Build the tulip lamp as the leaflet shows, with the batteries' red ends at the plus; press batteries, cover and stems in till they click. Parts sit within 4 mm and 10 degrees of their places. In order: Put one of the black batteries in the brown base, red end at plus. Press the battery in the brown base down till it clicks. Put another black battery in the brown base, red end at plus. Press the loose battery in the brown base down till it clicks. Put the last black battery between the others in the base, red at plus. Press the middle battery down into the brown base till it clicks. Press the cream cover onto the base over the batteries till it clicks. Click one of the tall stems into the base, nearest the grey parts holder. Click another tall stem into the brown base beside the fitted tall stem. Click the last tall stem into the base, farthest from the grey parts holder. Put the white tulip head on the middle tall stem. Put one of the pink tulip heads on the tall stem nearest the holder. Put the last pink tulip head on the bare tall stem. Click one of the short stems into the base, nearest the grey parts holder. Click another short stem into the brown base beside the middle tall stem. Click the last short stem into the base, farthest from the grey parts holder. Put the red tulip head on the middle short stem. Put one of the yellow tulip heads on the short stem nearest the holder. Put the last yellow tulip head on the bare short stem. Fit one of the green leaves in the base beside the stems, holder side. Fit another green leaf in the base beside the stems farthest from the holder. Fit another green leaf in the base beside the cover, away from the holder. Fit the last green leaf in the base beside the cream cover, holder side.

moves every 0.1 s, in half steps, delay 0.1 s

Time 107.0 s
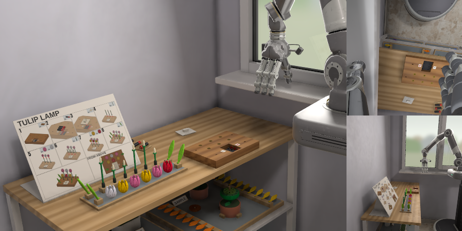C519 R592630703500600500433500426152t500408676i530590678m500590678r470590678e607502625

hold
Ri500503499r500503499
Ri500513494r500513494
Ri500520490r500520490
Ri500528482r500528482
Ri500522485r500522485
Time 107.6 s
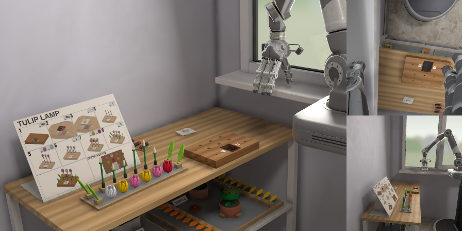C519 R592630703500600500433500426152t500408676i530609669m500590678r470609669e607502625

Ri500515489r500515489
Ri500507494r500507494
hold
Rt500501500m500499500
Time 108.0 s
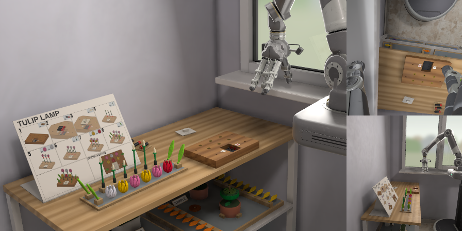C519 R592630703500600500433500426152t500407676i530622660m500590678r470622660e607502625

R498494501500510500500t500509500m500491500
R497488502499524498500t500512500m500488500
R496484505499532498500t500511500m500489500
R495488506499536498500t500509499m500490499
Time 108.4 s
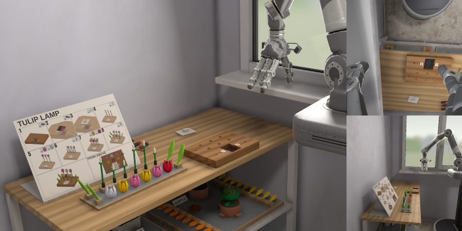C519 R591628704500600500422500437137t500418676i530621661m500578679r470621661e606502625

R495492506497536500500t500508499m500489499
R495492506497536500500t500507499m500489499
R495492506497538500500t500506500m500488500
R496494505497538500500t500507500m500487500
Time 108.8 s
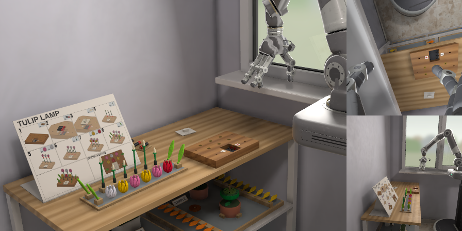C519 R590626705500600497407499462115t500427676i530621661m500565678r470621661e604502626

R496496505497536500500t500508500m500487500
R495496506499536498500t500509500m500487500
R494494505497536500500t500509500m500488500
R494494505497538500500t500509500m500488500
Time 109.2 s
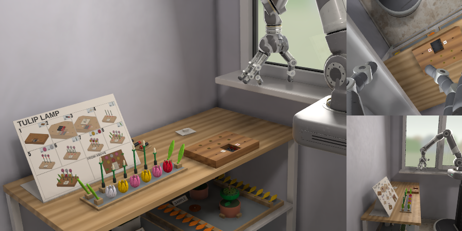C519 R589625706500600495400500490091t500435676i530621661m500550678r470621661e602503627

R496494508497538500500t500509500m500488500
R495496506497536500500t500510500m500488500
R495496506497536500500t500510500m500488500
R495494506498538501500t500510500m500495500
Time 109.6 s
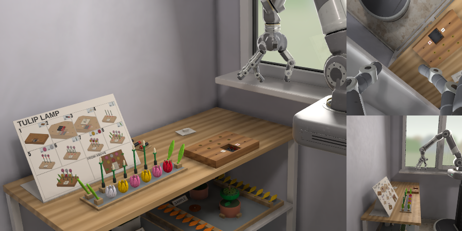C519 R588624708499600493402500520067t500445676i530621661m500536678r470621661e601504628

R494494509498538501500t500511500m500495500
R493496510498536501500t500512500
R490496510497536502500t500512500
R488496511497536502500t500512500
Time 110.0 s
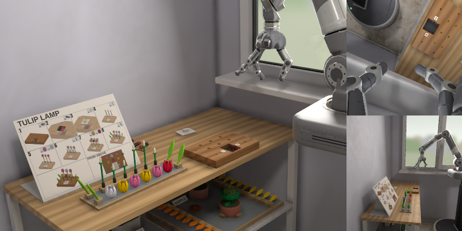C519 R586623710496600492412500547050t500458676i530621661m500531678r470621661e599505629

R488494514498536501500t500504499m500493499
R486494518498538501500t500515496i500501499m500475492r500501499
R481494521498538501500t500503499i500504496m500497499r500504496
R477496527498536501500t500516497i500502498m500485495r500502498
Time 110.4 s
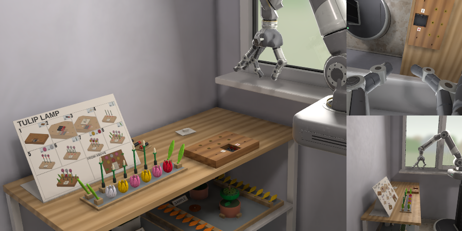C519 R582622714493599493430500571024t500469674i530619662m500516674r470619662e596507632

R474494529500536503500t500498502i500503497m500515504r500503497
R473494530500536503500e477514512
R473494530500538503500t500494502i500503497m500514504r500503497
R473494527500538503500i500503497r500503497
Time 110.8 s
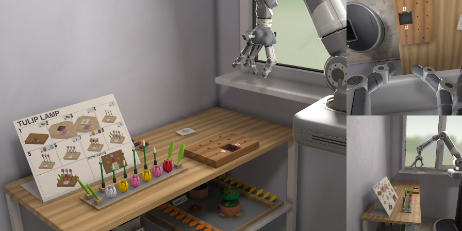C519 R576620720489599494453500588037t500469676i530618663m500529678r470618663e592510635

R477494527500536503500i500503497r500503497
R481494521500536503500
R484494519500538503500i500505496r500505496
R488494514501538504500
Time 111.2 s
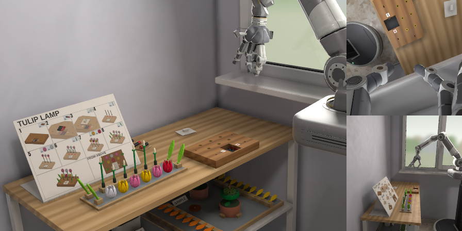C519 R572619725487599496477500597039t500468676i530616665m500530678r470616665e589512636

R492494509500536503500
R495492506501536502500i500505496r500505496
R494494505501538502500i500505496r500505496
R497494502501538504500
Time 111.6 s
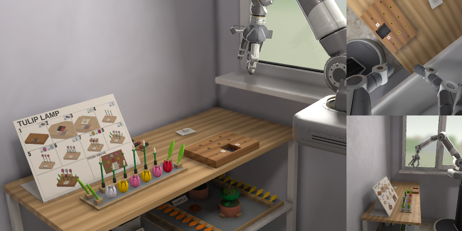C519 R570618727484599501506500600039t500468676i530622660m500530678r470622660e587513635

R498494501501536504500
R500492500501536502500i500502498r500502498
R497492500501536502500
R497492500501536502500
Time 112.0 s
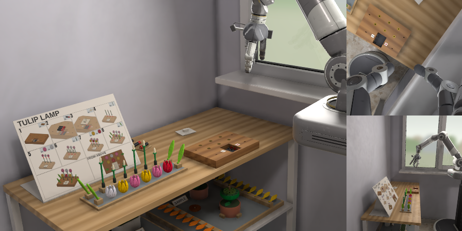C519 R570616728483598506535500594039t500468676i530623659m500530678r470623659e586511632

R500494500501528502500
hold
hold
R500500500500502500500
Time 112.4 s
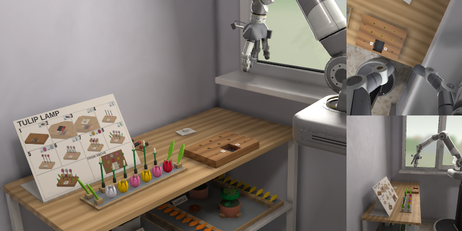C519 R569615728483598509549500587039t500468676i530623659m500530678r470623659e584510630

R500498500500516500500
R500494500501530502500e484500485
R499494498501536502500
R499494498501538502500
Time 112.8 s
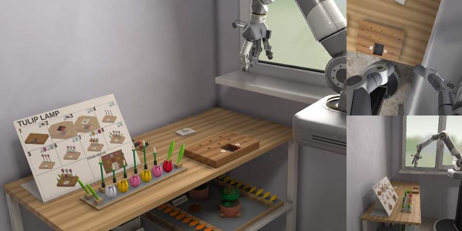C519 R569614728485598513565500576039t500468676i530623659m500530678r470623659e582510627

R502494499503538500500
R500492500503536500500
R499492498501536502500
R499494498503538500500
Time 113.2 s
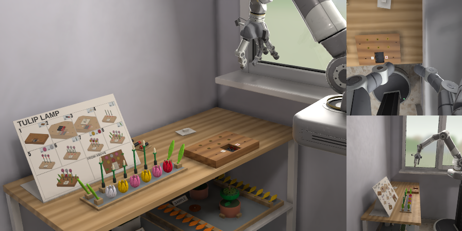C519 R569613728488598518584500554039t500468676i530623659m500530678r470623659e579510623

R499494498503538500500
R499492498503536500500
R500494500503536500500
R498494501503538500500
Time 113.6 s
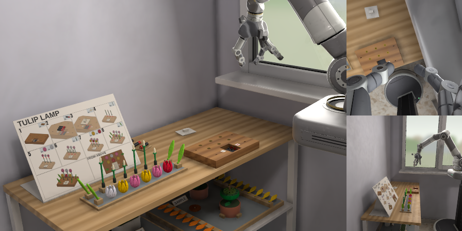C519 R569611727493597523595500530039t500468676i530623659m500530678r470623659e575511619

R497494500503538500500
R499494498503536500500
R499494498503536500500
R500494500502536499500
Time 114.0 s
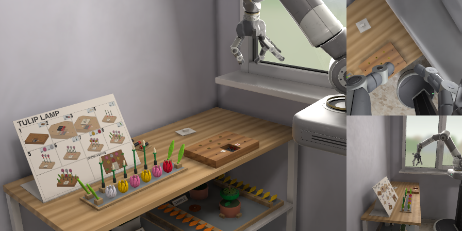C519 R569610727500597526600500498039t500468676i530623659m500530678r470623659e567514615

R497494500502536499500
R498494501502538499500
R498494501502538499500
R500494500503536498500
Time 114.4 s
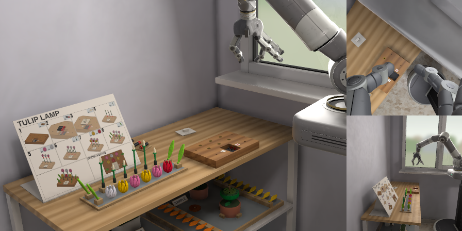C519 R569609727509596526595500468039t500468676i530623659m500530678r470623659e559520613

R497496500503536498500
R497496500502538499500
R498498501502538499500
R501500502502536499500
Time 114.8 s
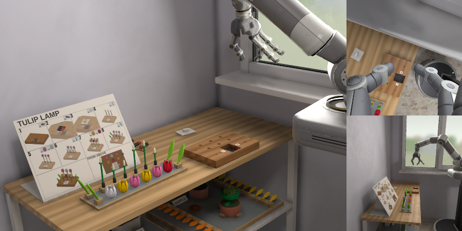C519 R569607727517596524582500442039t500468676i530623659m500530678r470623659e551528613

R500504500502534499500
R500504500502528499500
R500504500502516499500
hold
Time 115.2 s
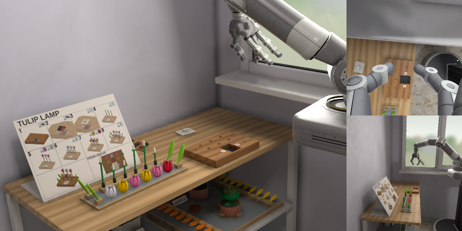C519 R569608727523595521568500427039t500468676i530623659m500530678r470623659e547534614

R500500500
hold
B500500501
B500500508
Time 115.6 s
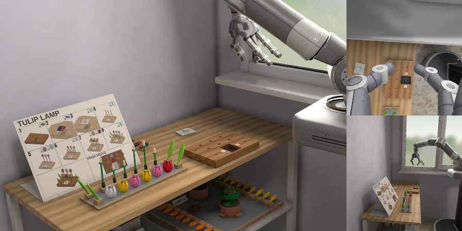C519 R569608727523595521568500427039t500468676i530623659m500530678r470623659e547534614

B500500521
B500500535
R496500498 B500500548
B500500558
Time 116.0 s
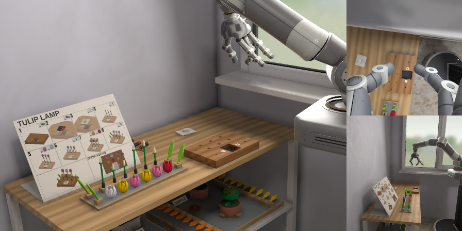C519 R554608720520595523575500434039t500468676i530623659m500530678r470623659e544534606

B500500565
B500500569
B500500571
B500500569
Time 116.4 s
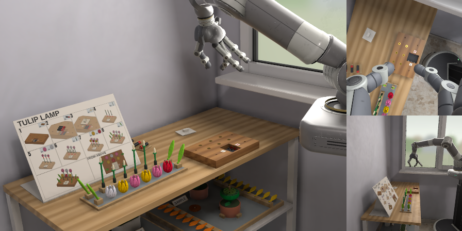C519 R530608703516595527586500449039t500468676i530623659m500530678r470623659e540534591

B500500563
B500500555
B500500545
B500500532
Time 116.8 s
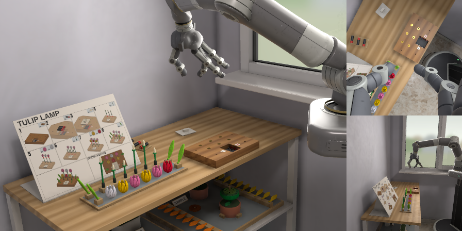C519 R507608680510595530594500467039t500468676i530623659m500530678r470623659e540534570

R501500502 B500500517
R502500503 B503500503
B512500491
B525500482
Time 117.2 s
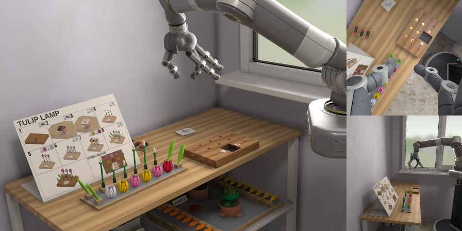C519 R504608677509595530595500470039t500468676i530623659m500530678r470623659e540534567

B537499473
R495504504 B548498466
R501502504499502498500 B555498462
B558498461
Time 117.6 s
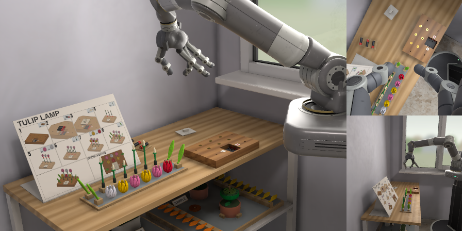C519 R496608693512595529592500461039t500468676i530623659m500530678r470623659e524534579

B558498460
B556498462
B549498466
B539499473
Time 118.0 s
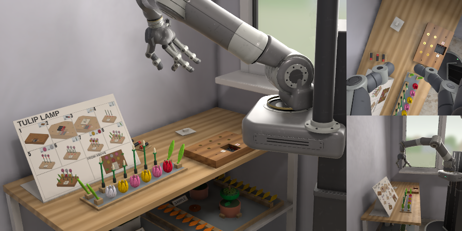C519 R485609719516595526586500448039t500468676i530623659m500530678r470623659e496534604

B527499482
R502496496 B514500491
hold
hold
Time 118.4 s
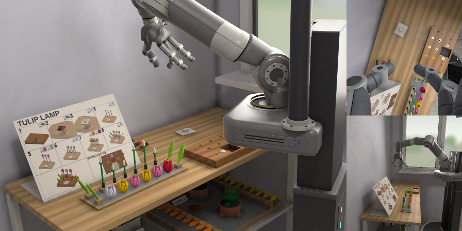C519 R482609725517595526584499446039t500468676i530623659m500530678r470623659e489534611

hold
hold
hold
hold
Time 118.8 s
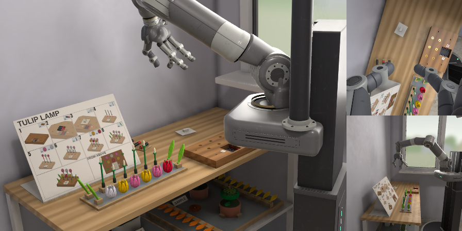C519 R482608725517595526584500446039t500468676i530623659m500530678r470623659e489534610

hold
R500504500
R500512500e500512500
R500524500e500526500
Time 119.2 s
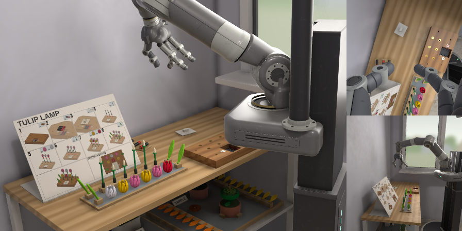C519 R483610725517595526584500446039t500468676i530623659m500530678r470623659e489535610

R500534500e500536500
R500542500e500540500
R500552500e497544500
R500548500e498542501
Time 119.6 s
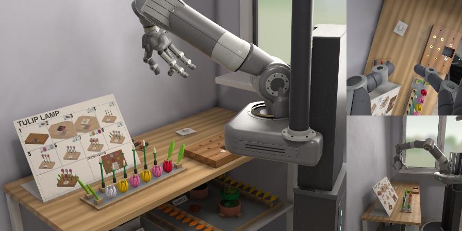C519 R483619725517595526584500445039t500468676i530623659m500530678r470623659e489544610

R500540500e500540500
R500536500e500540500
R500538500e500540500
R500540500e500540500
